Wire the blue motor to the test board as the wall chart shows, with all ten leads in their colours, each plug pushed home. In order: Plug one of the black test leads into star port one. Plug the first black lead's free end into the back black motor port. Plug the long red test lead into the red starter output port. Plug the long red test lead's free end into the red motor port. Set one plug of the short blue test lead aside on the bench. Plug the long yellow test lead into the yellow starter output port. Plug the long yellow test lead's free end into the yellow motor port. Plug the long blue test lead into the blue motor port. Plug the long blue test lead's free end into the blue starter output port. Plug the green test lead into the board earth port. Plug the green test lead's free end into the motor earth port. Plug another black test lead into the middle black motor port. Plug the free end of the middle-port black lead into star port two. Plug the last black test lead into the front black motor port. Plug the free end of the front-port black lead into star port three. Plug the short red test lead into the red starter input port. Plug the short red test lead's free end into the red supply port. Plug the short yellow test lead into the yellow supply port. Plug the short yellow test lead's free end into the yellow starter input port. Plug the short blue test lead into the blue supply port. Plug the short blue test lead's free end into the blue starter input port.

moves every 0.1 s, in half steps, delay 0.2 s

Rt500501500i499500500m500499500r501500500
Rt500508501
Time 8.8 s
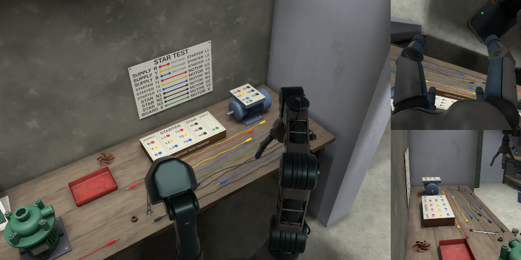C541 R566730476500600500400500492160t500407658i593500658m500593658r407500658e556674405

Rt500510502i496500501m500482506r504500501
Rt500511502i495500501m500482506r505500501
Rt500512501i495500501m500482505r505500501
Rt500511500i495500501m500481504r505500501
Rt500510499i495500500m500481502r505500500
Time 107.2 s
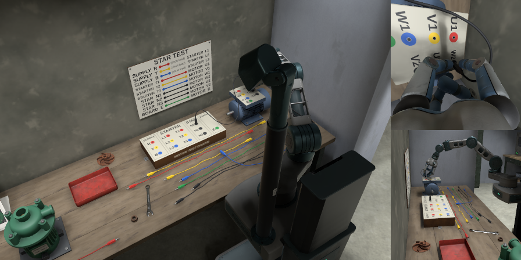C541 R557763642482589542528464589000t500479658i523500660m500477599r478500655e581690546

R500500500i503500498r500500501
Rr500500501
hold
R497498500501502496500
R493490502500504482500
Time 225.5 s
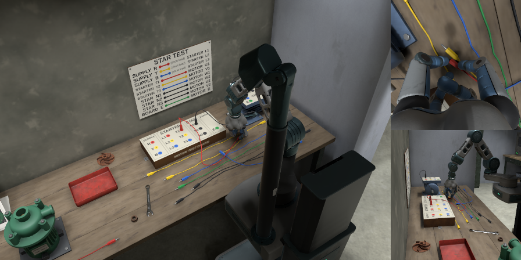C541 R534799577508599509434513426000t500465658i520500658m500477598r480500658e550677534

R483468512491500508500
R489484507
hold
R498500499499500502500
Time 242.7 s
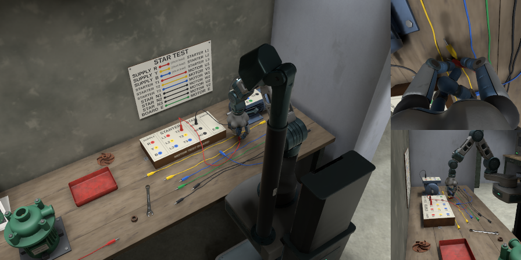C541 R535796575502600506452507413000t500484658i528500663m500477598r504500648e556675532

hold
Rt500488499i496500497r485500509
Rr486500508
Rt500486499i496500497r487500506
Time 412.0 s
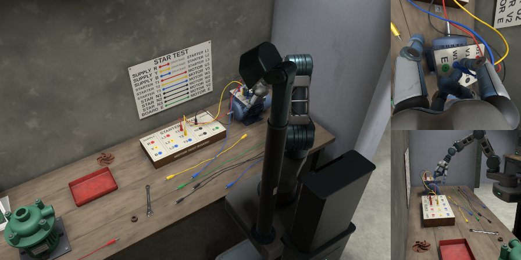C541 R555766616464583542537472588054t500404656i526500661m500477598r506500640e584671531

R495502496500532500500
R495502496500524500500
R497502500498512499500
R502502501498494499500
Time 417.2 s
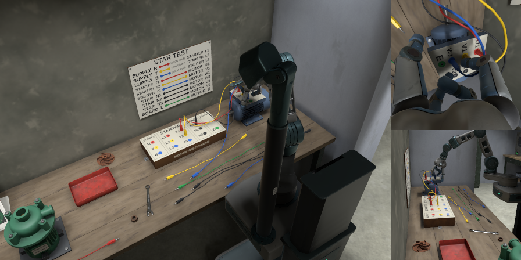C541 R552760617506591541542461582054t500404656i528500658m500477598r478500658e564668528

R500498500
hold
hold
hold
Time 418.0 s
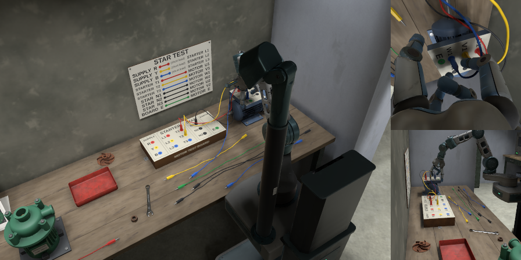C541 R551759617519591538539458582054t500404656i527500658m500477598r479500658e557670531

Ri486500493r514500490
R500500500i487500493r513500491
Ri487500492r514500490
hold
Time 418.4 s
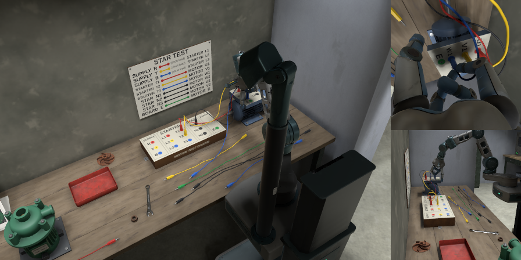C541 R551759617519591538539458582054t500404656i513500653m500477598r493500651e557670531

hold
R500506500
R500512500
R501518498i487500493
R500524500
R500528500
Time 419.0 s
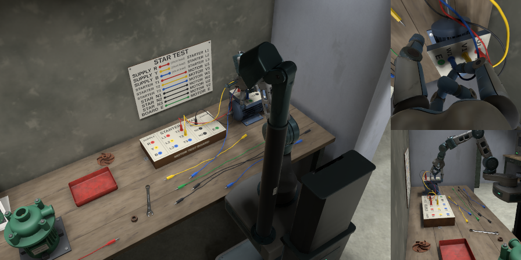C541 R551759618519590538540457581054t500404656i513500652m500477598r494500651e557670531

R501530498
R501534498
R500530500
R500534500
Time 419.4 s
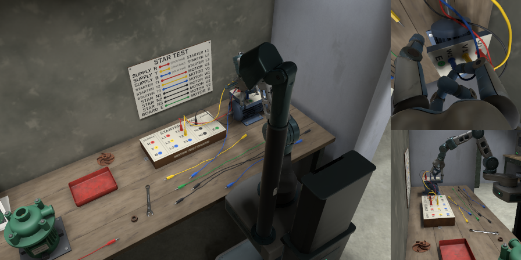C541 R551761617519590539540457581054t500404656i512500652m500477598r493500650e556670532

R500536500
R500536500496500499500
hold
R498528499
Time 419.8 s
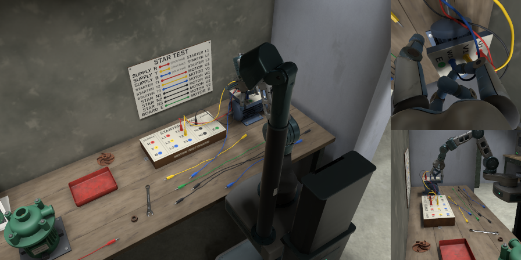C541 R551762618519590540540456580054t500404656i512500651m500477598r493500649e556670532

R498522499
R500514500
R500510500
R500510500
hold
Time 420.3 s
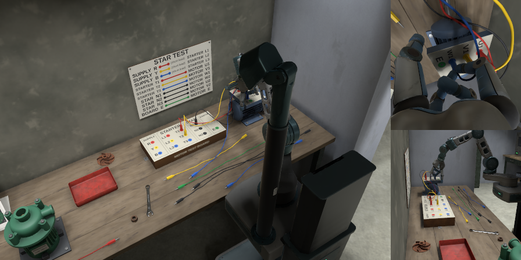C541 R551761617519590539540457581054t500404656i512500651m500477598r493500650e556670532

hold
Ri507500499r492500500
Rr493500500
Ri507500499r493500500
Ri507500499r491500501
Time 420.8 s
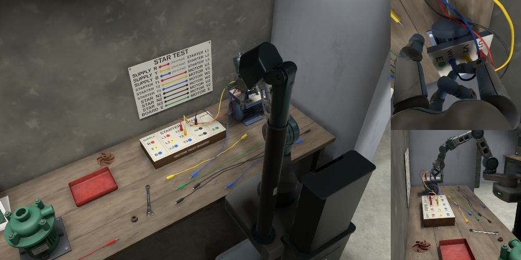C541 R551762617519590539540457581054t500404656i514500651m500477598r491500649e556670532

Ri506500502r489500504
Ri500500503r495500504
Ri494500501r502500502
Ri494500501r504500501
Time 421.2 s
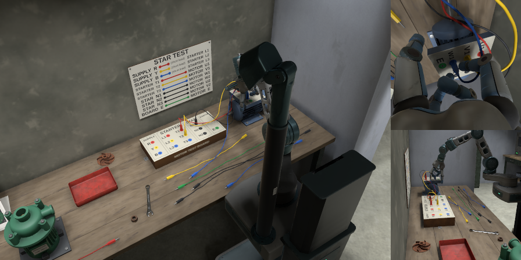C541 R551763617519590538540457581054t500404656i522500651m500477598r480500652e556670532

Ri497500502r502500502
hold
Ri501500503r498500503
Ri503500503
R500498500i503500503
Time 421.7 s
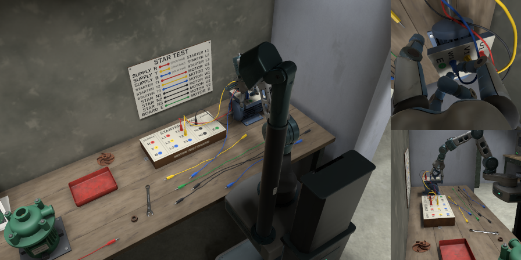C541 R551763617519590538540457581054t500404656i517500655m500477598r481500656e556670532

R498486499e508500494
R498470496
R498452490
R493434489
R493418489
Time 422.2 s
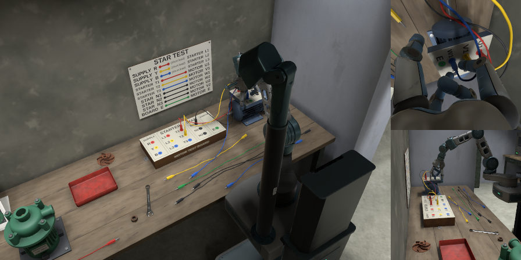C541 R551760617519590538540457581054t500404656i520500657m500477598r480500657e557670531

R493412489
R495426491
R495450493
R500478497
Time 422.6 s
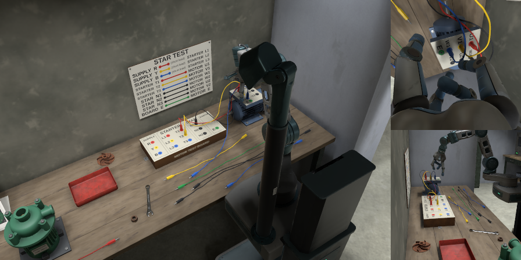C541 R550743615519590538540457581054t500404656i520500658m500477598r480500657e558667525

R500494500
hold
hold
Rt500506501
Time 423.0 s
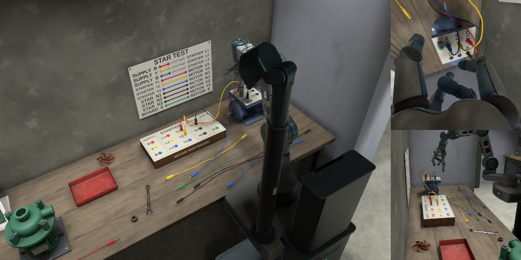C541 R549737614519590538540457581054t500404656i520500658m500477598r480500657e557666523

Rt500514503
R500500500t500532508
Rt500532505
Rt500533502
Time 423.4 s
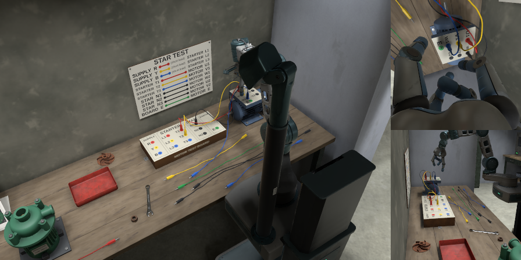C541 R549737614519590538540457581043t500415659i520500658m500477598r480500657e557666523

Rt500523498
Rt500518496
Rt500513495
hold
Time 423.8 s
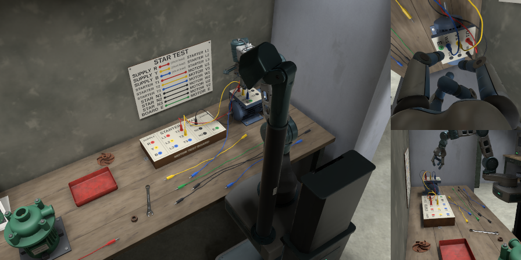C541 R549737614519590538540457581003t500454662i520500658m500477598r480500657e557666523

Rt500504498
hold
hold
R488510483499502502500
R477520462496504505500
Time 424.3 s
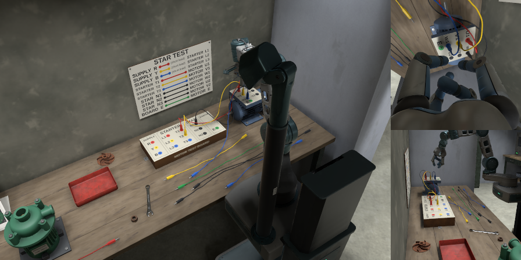C541 R549737614519590538540457581000t500465658i520500658m500477598r480500657e557666523

R461532441495506506500
R451540425492508506500
R444544417491508508500
R446546415491508508500
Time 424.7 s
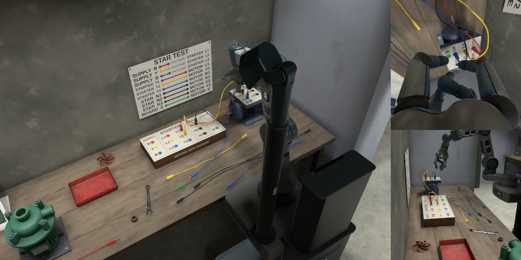C541 R543742604517592535544461581000t500465657i520500658m500477598r480500657e557665519

R447546417491510508500
R447546417491510508500e500496482
R444544417489508509500
R447544417488508508500
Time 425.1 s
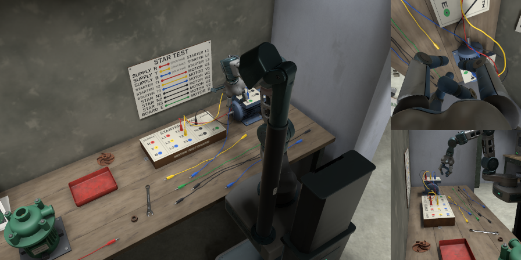C541 R531752586514595529551468580000t500465657i520500658m500477598r480500657e556663512

R444546417489510507500
R443546416489510507500
R446544415491508508500
R447544417491508508500
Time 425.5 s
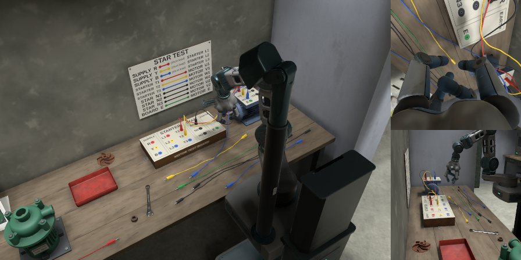C541 R519762568511597522558476578000t500465657i520500658m500477598r480500657e555663509

R447546417489510507500
R446546418489510507500
R446546418489508507500
R447544417489508507500
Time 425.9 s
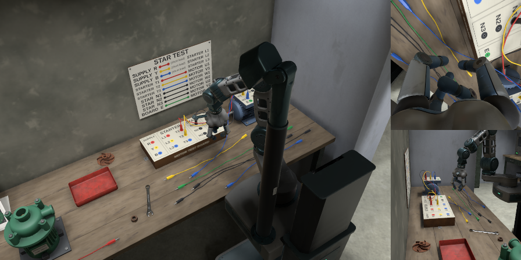C541 R508771550508599514564484575000t500465657i520500658m500477598r480500657e549663507

R446544415489510507500e458506504
R444544417489510507500e454510506
R447546420489510507500e448512500
R446544421489508507500e446514496
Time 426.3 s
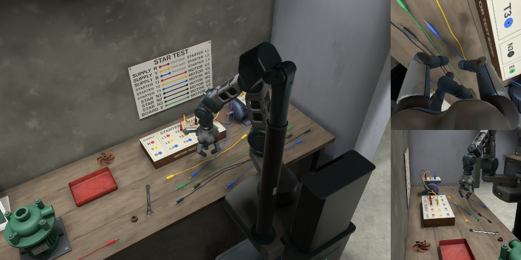C541 R496781532504600507570492571000t500465657i520500658m500477598r480500657e540663507

R459534437492506506500e459512497
R475520458495504503500
R488510480497502503500
hold
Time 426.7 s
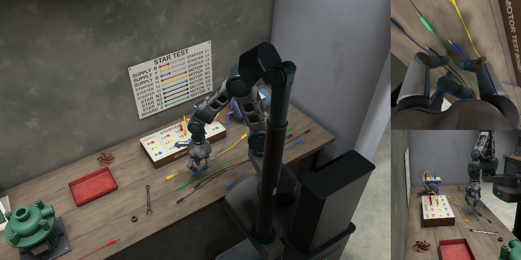C541 R486789517501600501574499567000t500465657i520500658m500477598r480500657e528666507

R500500500499500502500
hold
hold
hold
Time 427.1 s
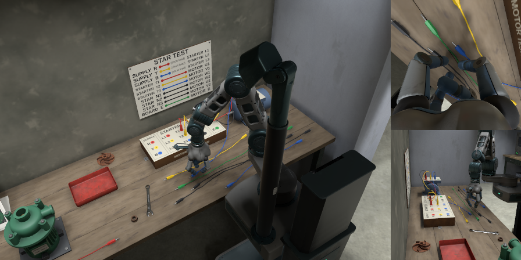C541 R485790515500600500574500567000t500465657i520500658m500477598r480500657e526667506

hold
R490512512497498503500
R478526520496494505500
R470542527495492506500
R471548525494492508500
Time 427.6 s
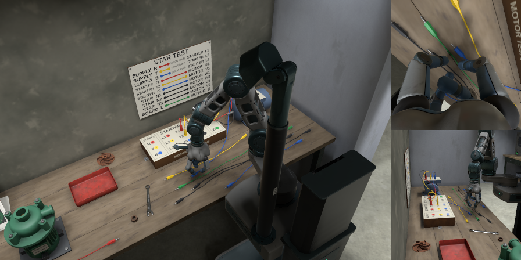C541 R483792517499600499574502568000t500465657i520500658m500477598r480500657e525667507

R482542519495496506500
R494530508
R500520500
R501516498
